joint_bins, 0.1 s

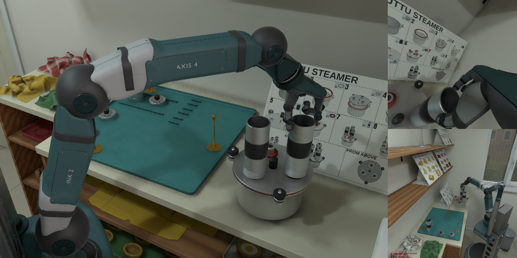R joints 10 11 79 53 -2, 621 -84 268, 0 -2 -100, 99 -15 0, 33, tips 15 13 124, 15 78 126, 6 44 63. Torso joints 474. Base. Camera 60 -690 781, 35 75 -56, 90 -43 -2

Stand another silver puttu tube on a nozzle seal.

128 128 129 127 128 48 128 128 128 128 128 128 128 128 128 128 128 128 128
